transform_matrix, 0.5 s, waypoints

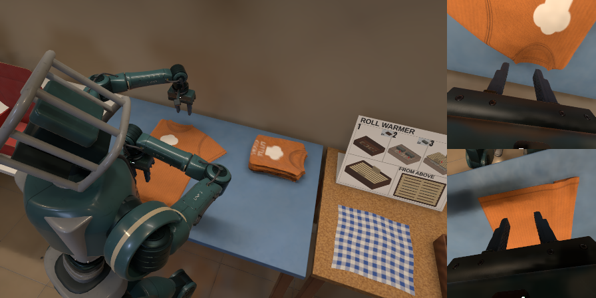R 244 106 940, 0 1 -100, -40 92 1, 45. L 613 262 940, 10 4 -99, -40 92 -1, 45. Base. Camera -86 -533 1808, 54 42 -73, 65 -76 4
right matrix: -0.917 -0.399 -0.001 0.244 -0.399 0.917 0.007 0.106 -0.002 0.007 -1.000 0.940; gripper: 0.045
left matrix: -0.912 -0.396 0.103 0.613 -0.394 0.918 0.039 0.262 -0.110 -0.006 -0.994 0.940; gripper: 0.045
base: 0.000 0.000 0.000

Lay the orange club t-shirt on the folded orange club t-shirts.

right matrix: -0.917 -0.399 0.000 0.243 -0.399 0.917 0.006 0.107 -0.002 0.005 -1.000 0.939
left matrix: -0.912 -0.396 0.104 0.612 -0.395 0.918 0.037 0.262 -0.111 -0.007 -0.994 0.941
base: 0.010 -0.018 0.003
